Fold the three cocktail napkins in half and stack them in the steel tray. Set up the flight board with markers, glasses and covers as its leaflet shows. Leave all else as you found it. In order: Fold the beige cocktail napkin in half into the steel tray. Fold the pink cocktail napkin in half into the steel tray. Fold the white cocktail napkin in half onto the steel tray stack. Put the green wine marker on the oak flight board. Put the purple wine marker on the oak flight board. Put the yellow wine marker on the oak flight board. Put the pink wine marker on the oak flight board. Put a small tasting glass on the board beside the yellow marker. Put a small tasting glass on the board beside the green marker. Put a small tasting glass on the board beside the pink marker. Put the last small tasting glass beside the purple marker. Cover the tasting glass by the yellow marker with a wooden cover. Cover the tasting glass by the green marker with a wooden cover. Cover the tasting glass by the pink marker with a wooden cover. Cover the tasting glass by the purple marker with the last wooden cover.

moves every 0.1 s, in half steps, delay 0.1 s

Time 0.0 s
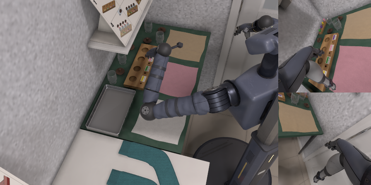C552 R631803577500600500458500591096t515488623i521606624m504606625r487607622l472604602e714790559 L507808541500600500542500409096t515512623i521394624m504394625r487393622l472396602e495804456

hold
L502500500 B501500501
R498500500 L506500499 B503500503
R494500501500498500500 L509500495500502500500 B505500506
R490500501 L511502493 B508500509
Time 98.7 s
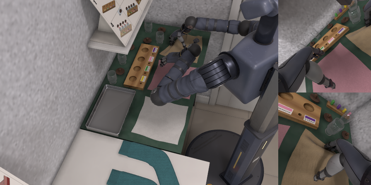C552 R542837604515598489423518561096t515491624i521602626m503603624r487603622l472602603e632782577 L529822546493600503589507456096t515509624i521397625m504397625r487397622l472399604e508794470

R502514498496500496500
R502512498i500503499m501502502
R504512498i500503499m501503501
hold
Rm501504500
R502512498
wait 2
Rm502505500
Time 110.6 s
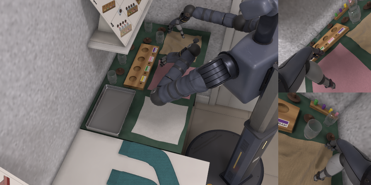C552 R541831626511599490425515564096t515491624i521604625m504604625r487603622l472602603e624774579 L529822546493600503589507456096t515509624i521397625m504397625r487397622l472399604e508794470

R506490499
hold
hold
hold
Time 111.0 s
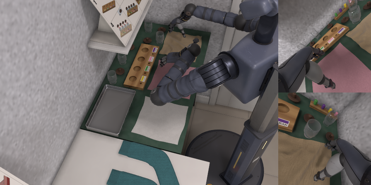C552 R542830626512599489425516564096t515491624i521604625m504604625r487603622l472602603e626774580 L529822546493600503589507456096t515509624i521397625m504397625r487397622l472399604e508794470

R500500500
Rt500507501i500493501m500496500r500496500l500499501 Lt500493501i500506501m500504500r500504500l500504502
R502500502500498500500t500514501i500485501m500488500r500488500l500493503 L501500506t500485501i500514501m500512500r500512500l500510505
R506500503500496502500t500514500m500488500r500488500 L504502515i500513500m500512500r500512500l500510504
R508500505500494502500t500511500i500489500m500488500r500488500l500489505 L507502523t500489500i500510500m500512500r500512500l500507503
R509500505502492502500t499504500i500496500m500495500r500495500l500494502 L509504529t500498500i500499500m500502500r500506500
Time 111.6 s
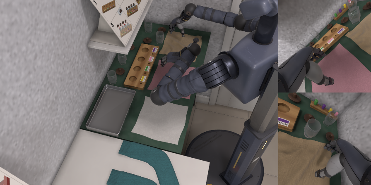C552 R542830627512599489424516563074t516503625i521591626m504594625r487594622l473595607e626774580 L529822548494600503589507456074t515497625i521409626m504406625r487407622l472407608e508794471

R511498505504490504500t499503500i500497500m500495500r500495500l500496501 L510504537498498498500t501485499i500507500m500506500r500505500l500503501
R515500508504488504500t500504500i500500499m501500500 L511504544t500498500i500500499m500501500
R517500508502486504500t501511499i500497500m500499500 L513504546t501485499i500508500m500505500
R517500508502486504500t500502500i500499500m500499500 L513506548500500498500t500505500i500499500m500502500
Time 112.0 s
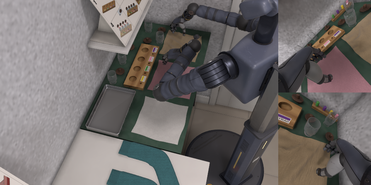C552 R545830628510599492419513557063t515508625i521586625m504588625r487587622l473588609e630775581 L531823555495600502590506457057t515486625i521415626m504413625r487414622l472412609e512795478

R515500508504486504500t500497500m500497500 L511506547
R513498508503486506500 L511506546500500498500i500498500
R515498508503486506500 L513504546500498498500
R517500510504488504500 L513504546e520490540
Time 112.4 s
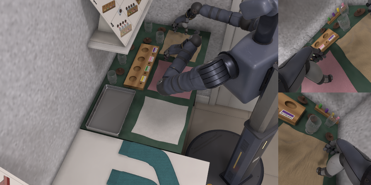C552 R548830630507600495413509549061t515510625i521585625m504586625r487586622l473588609e635776582 L534824565496600501590504457060t515490625i521415626m504415625r487414622l472412610e516794486

R517500510502488504500 L513506546
R515500508502486504500 L511506546500500498500
R515502508504486504500 L511508546498500498500
R515504508504488504500 L511512546
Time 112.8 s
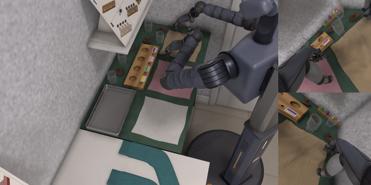C552 R551830632504600497408505540061t515508624i521585625m504585625r487586622l473588609e639777583 L536826575497600501590503457061t515491625i521414626m504415625r487414622l472412610e521792494

R513510508501490506500 L512522540500498498500
R513516506502490504500 L510528533
R511520505502492502500 L507530525
R510518503500494502500 L506528519
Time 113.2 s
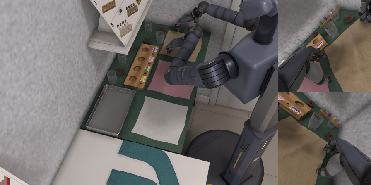C552 R554832634501600500405501532061t515508624i521585625m504585625r487586622l473588609e642778583 L539830584498600500591501458061t515491625i521414626m504415625r487414622l472412610e527791501

R506514503500496502500 L503522512
R504508502 L503514508
R502504500 L502508504
hold
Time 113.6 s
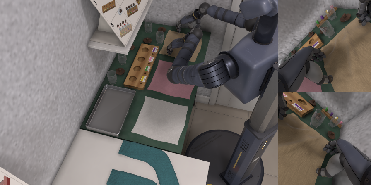C552 R555835634499600500404500529061t515508624i521585625m504585625r487586622l473588609e642779582 L540835587498600500591502458061t515491625i521414626m504415625r487414622l472412610e530792502

hold
hold
R500504500 L500502498
R500508500500498502500 L500506498
R498514500 L498508500
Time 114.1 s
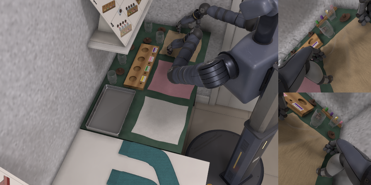C552 R555835634500600500404500529061t515508624i521585625m504585625r487586622l473588609e642779582 L540835587498600501591502458061t515491625i521414626m504415625r487414622l472412610e530792502

R496518500 L498510500498500498500
R496520500 L500510500
R496518500 L502510500
R498516500502500500500 L502508500
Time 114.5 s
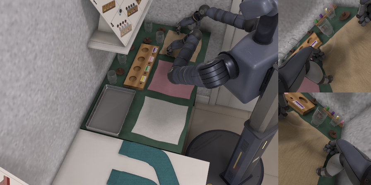C552 R555839634499600500404499528061t515508624i521585625m504585625r487586622l473588609e640780581 L539837587499600500591501458061t515491625i521414626m504415625r487414622l472412610e530792502

R500518500 L500506500
R502516500t500502500 L500504500
R502514500 L498504502
R502512500t500503500 L498506502
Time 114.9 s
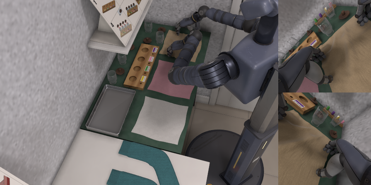C552 R554840634499600501404499528063t515506624i521585625m504585625r487586622l473588609e639780581 L540838587499600500591501458061t515491625i521414626m504415625r487414622l472412610e531792502

hold
R504510500t500504500
Rt500505500 L500502502
R502508500 L500504502
